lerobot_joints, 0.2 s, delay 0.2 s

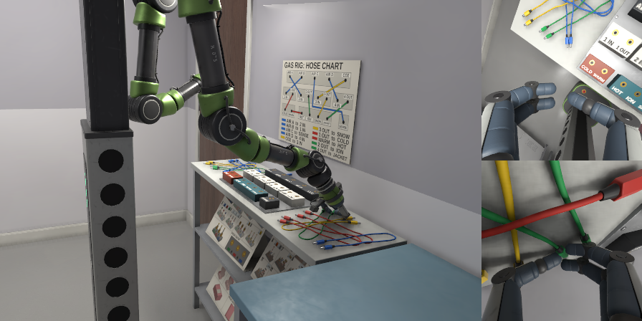R joints -6 5 67 -33 -41 -62, 604 -161 857, 54 38 -75, -26 92 29, 1, tips 0 -9 129, 12 13 131, -12 5 129. L joints 25 -15 130 25 -104 99, 356 339 1062, 0 30 -95, 46 -85 -27, 16, tips 0 17 129, 12 -16 131, -12 -16 131. Torso joints 814. Base. Camera -215 -1117 1334, 41 88 -24, 91 -42 3
{"right_j1.pos": -5.8, "right_j2.pos": 5.4, "right_j3.pos": 66.7, "right_j4.pos": -32.7, "right_j5.pos": -41.2, "right_j6.pos": -61.7, "right_grip.pos": 1, "right_thumb_x.pos": 0.0, "right_thumb_y.pos": -9.0, "right_thumb_z.pos": 128.6, "right_index_x.pos": 11.5, "right_index_y.pos": 13.0, "right_index_z.pos": 131.2, "right_middle_x.pos": -11.5, "right_middle_y.pos": 5.3, "right_middle_z.pos": 128.9, "left_j1.pos": 24.6, "left_j2.pos": -15.1, "left_j3.pos": 130.0, "left_j4.pos": 25.0, "left_j5.pos": -104.3, "left_j6.pos": 98.5, "left_grip.pos": 12, "left_thumb_x.pos": 0.0, "left_thumb_y.pos": 16.8, "left_thumb_z.pos": 129.4, "left_index_x.pos": 11.5, "left_index_y.pos": -15.9, "left_index_z.pos": 130.7, "left_middle_x.pos": -11.5, "left_middle_y.pos": -15.9, "left_middle_z.pos": 130.7, "t1.pos": 814.3, "forward.pos": 0.0, "left.pos": 0.0, "turn_left.pos": 0.0}

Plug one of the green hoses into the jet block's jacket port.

{"right_j1.pos": -6.0, "right_j2.pos": 3.8, "right_j3.pos": 71.9, "right_j4.pos": -31.2, "right_j5.pos": -44.2, "right_j6.pos": -63.8, "right_grip.pos": 0, "right_thumb_x.pos": 0.0, "right_thumb_y.pos": -8.5, "right_thumb_z.pos": 129.1, "right_index_x.pos": 11.5, "right_index_y.pos": 6.9, "right_index_z.pos": 129.1, "right_middle_x.pos": -11.5, "right_middle_y.pos": 5.0, "right_middle_z.pos": 129.0, "left_j1.pos": 24.6, "left_j2.pos": -15.2, "left_j3.pos": 130.1, "left_j4.pos": 25.0, "left_j5.pos": -104.4, "left_j6.pos": 98.5, "left_grip.pos": 13, "left_thumb_x.pos": 0.0, "left_thumb_y.pos": 17.0, "left_thumb_z.pos": 129.5, "left_index_x.pos": 11.5, "left_index_y.pos": -16.1, "left_index_z.pos": 130.5, "left_middle_x.pos": -11.5, "left_middle_y.pos": -16.1, "left_middle_z.pos": 130.5, "t1.pos": 814.2, "forward.pos": 0.0, "left.pos": -0.1, "turn_left.pos": 0.0}
